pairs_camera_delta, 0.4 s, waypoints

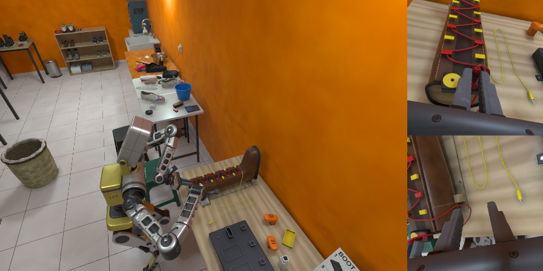R 19 369 1308, 24 43 87, 34 81 -48, 36. L -89 301 1431, 87 23 43, 23 59 -77, 11. Base. Camera 1286, -1 -79 -61

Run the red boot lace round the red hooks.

R: position x=+1 y=+1 z=+0 rotation rx=+0.0 ry=-0.1 rz=+0.1 | L: position x=-1 y=+8 z=+6 rotation rx=-0.3 ry=-1.1 rz=+1.9 grip=-11 | base forward=+0 left=+0 turn_left=+0.0
